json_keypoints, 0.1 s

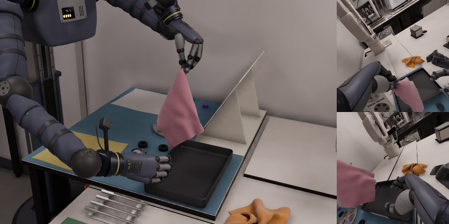R 623 -188 114, -17 91 -37, 98 18 0, 42, tips 15 18 124, 21 75 125, 4 75 125, -13 76 122, -28 78 109. L 608 -30 334, 4 -17 -98, -98 -19 0, 0, tips 14 -41 126, 22 -53 126, 4 -47 126, -13 -47 121, -28 -49 109. Base. Camera 1152 -938 670, -50 76 -41, 83 56 2
{"right": {"points": [643.1, -297.5, 158.4, 592.5, -193.7, 113.6, 653.3, -182.4, 113.7], "thumb": [14.8, 18.2, 124.5], "index": [20.9, 74.9, 125.1], "middle": [4.2, 75.2, 125.0], "ring": [-12.5, 75.9, 121.7], "little": [-27.8, 77.9, 108.8]}, "left": {"points": [603.2, -9.2, 452.3, 597.7, -31.5, 334.1, 617.4, -27.8, 334.1], "thumb": [14.1, -41.1, 125.9], "index": [21.7, -52.7, 126.4], "middle": [3.6, -47.0, 125.6], "ring": [-12.5, -47.3, 121.2], "little": [-27.9, -48.5, 108.8]}, "base": [0.0, 0.0, 0.000]}

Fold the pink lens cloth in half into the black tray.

{"right": {"points": [643.1, -297.6, 158.4, 592.3, -193.8, 113.6, 653.6, -182.4, 113.7], "thumb": [14.9, 17.5, 124.3], "ring": [-12.3, 75.9, 121.4], "little": [-27.9, 77.5, 109.0]}, "left": {"points": [603.2, -9.3, 452.5, 597.8, -31.6, 334.2, 617.4, -27.9, 334.3], "thumb": [15.6, -56.9, 121.1], "index": [20.1, -40.6, 122.4], "middle": [3.9, -44.4, 124.3], "ring": [-12.5, -47.5, 121.6], "little": [-27.8, -48.4, 108.7]}, "base": [0.1, 0.0, 0.000]}
